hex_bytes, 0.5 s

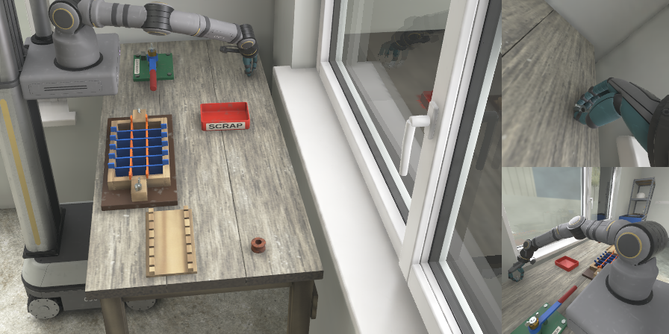R 7 1139 2074, 0 100 0, 29 0 96, 10, tips 13 28 104, 20 49 105, 5 52 104. Base. Camera 1151, 1 60 80, 100 -1 0

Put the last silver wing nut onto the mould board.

7FB7FB68C800800800FFF7F47BD82480982580980781A813800800800
